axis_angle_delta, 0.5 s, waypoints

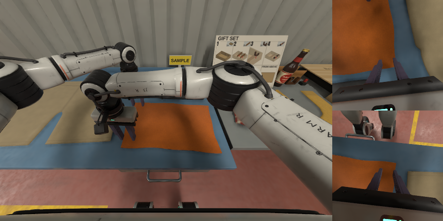R 374 161 860, 0 -1 -100, 5 100 -1, 40. L 575 151 858, 0 0 -100, 5 100 0, 40. Base. Head 0 49. Camera 148 0 1283, 66 0 -75, 0 -100 0

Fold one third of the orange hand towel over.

right position: 0.0 0.3 -2.2; rotation: 0.84 -0.51 -0.17 0.2
left position: 0.0 0.3 -2.1
base: 0.0 0.0 0.0
head: 0.1 0.0
